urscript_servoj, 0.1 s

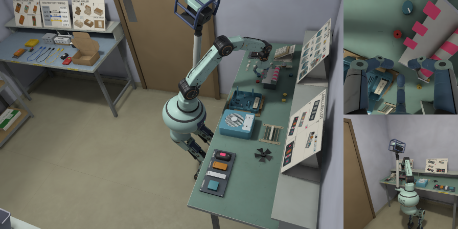R joints -51 32 83 -8 60 48, 334 438 112, -3 0 -100, 99 12 -3, 33, tips 0 -24 132, 21 13 133, -21 13 133. Torso joints 196. Base. Camera 849 -1249 1569, -47 53 -71, 85 50 -18
servoj([-0.8953, 0.5532, 1.4454, -0.1384, 1.0444, 0.8346])
rq_move(196)
set_thumb([0.000, -0.024, 0.132])
set_index([0.021, 0.013, 0.133])
set_middle([-0.021, 0.013, 0.133])
set_torso([0.196])
set_base([0.000, 0.000, 0.0000])

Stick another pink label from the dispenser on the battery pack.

servoj([-0.9275, 0.6591, 1.2835, -0.1148, 1.1332, 0.8502])
set_thumb([0.000, -0.024, 0.133])
set_index([0.021, 0.013, 0.132])
